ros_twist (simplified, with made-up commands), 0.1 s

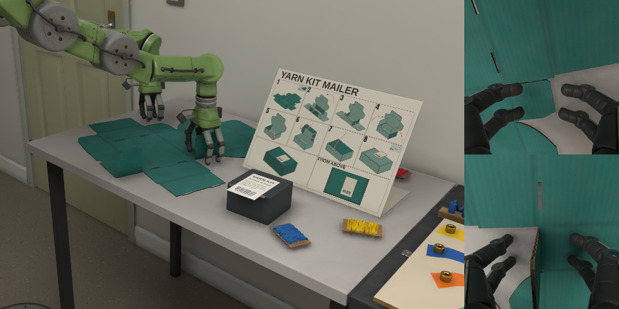R 639 -108 15, 1 3 -100, -1 100 3, 80, tips 18 -48 147, 18 48 146, -18 48 146, -18 -48 146. L 623 193 22, -4 -17 -99, 23 96 -17, 47, tips 19 32 131, 18 -32 130, -18 -31 130, -18 31 130. Base. Camera -149 -1330 642, 54 74 -40, 82 -57 5

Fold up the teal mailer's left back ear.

right_twist: {linear: {x: 0.000, y: 0.000, z: 0.000}, angular: {x: 0.00, y: 0.00, z: 0.00}}
right_gripper: {position: 0.081}
right_thumb: {thumb_x: 0.000, thumb_y: 0.000, thumb_z: 0.000}
right_index: {index_x: 0.000, index_y: 0.000, index_z: 0.000}
right_middle: {middle_x: 0.000, middle_y: 0.000, middle_z: 0.000}
right_ring: {ring_x: 0.000, ring_y: 0.000, ring_z: 0.000}
left_twist: {linear: {x: 0.000, y: 0.000, z: 0.000}, angular: {x: 0.00, y: 0.00, z: 0.00}}
left_gripper: {position: 0.047}
left_thumb: {thumb_x: 0.000, thumb_y: 0.000, thumb_z: 0.000}
left_index: {index_x: 0.000, index_y: 0.000, index_z: 0.000}
left_middle: {middle_x: 0.000, middle_y: 0.000, middle_z: 0.000}
left_ring: {ring_x: 0.000, ring_y: 0.000, ring_z: 0.000}
cmd_vel: {linear: {x: 0.000, y: 0.000}, angular: {z: 0.00}}
